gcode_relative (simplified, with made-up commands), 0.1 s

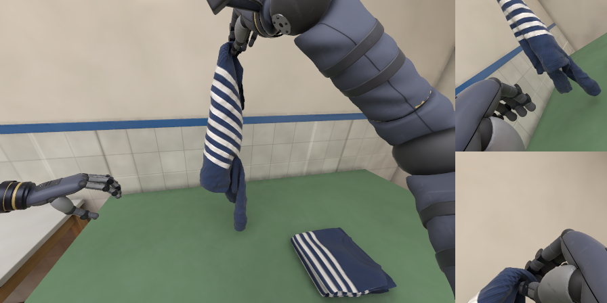R 598 -72 652, 85 15 -50, 49 9 87, 0, tips 15 40 125, 20 57 127, 3 54 126, -13 47 122, -27 49 109. L 499 290 263, 27 -51 -82, -39 72 -58, 60, tips 15 -9 124, 21 -84 126, 4 -85 125, -12 -85 122, -28 -87 109. Head -6 23. Camera 142 -9 556, 92 -9 -39, -10 -99 0

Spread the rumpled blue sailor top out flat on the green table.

T1 G91 G1 X-1.8 Y-0.8 Z-0.4 A0.0 B0.1 C-0.5 S0.0
T2 G91 G1 X0.0 Y0.0 Z0.0 A0.0 B0.0 C0.0 S60.0
